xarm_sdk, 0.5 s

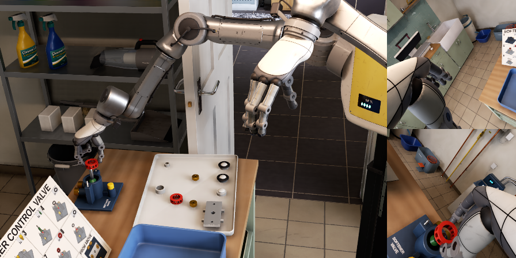R 594 -781 151, 0 1 -100, 85 -52 -1, 24, tips 14 21 134, 16 74 135, 7 48 67, -11 46 60. L 654 6 626, 0 0 -100, -100 0 0, 104, tips 9 10 133, 25 -112 135, 7 -113 135, -11 -113 131. Base. Camera 1355 527 1096, -60 -63 -50, -70 71 -5
right.set_servo_cartesian([593.7, -780.7, 151.1, -179.6, -0.2, 58.4])
right.set_gripper_position(200)
right.move_thumb(13.6, 20.6, 134.2)
right.move_index(16.3, 74.2, 135.3)
right.move_middle(7.3, 48.4, 67.5)
right.move_ring(-10.8, 46.4, 60.1)
left.set_servo_cartesian([653.6, 5.7, 625.6, 179.9, 0.1, -90.0])
left.set_gripper_position(850)
left.move_thumb(8.8, 9.9, 133.1)
left.move_index(24.9, -112.5, 134.8)
left.move_middle(6.5, -112.6, 135.3)
left.move_ring(-11.3, -113.2, 131.3)
base.move(0.0, 0.0, 0.0)

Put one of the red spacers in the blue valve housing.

right.set_servo_cartesian([595.7, -786.5, 144.3, -180.2, 0.1, 58.0])
right.set_gripper_position(77)
right.move_thumb(13.3, 32.1, 132.7)
right.move_index(17.6, 63.4, 132.8)
right.move_middle(7.3, 48.4, 67.9)
right.move_ring(-10.8, 45.6, 60.7)
left.set_servo_cartesian([652.7, 5.6, 626.1, 179.8, 0.1, -90.0])
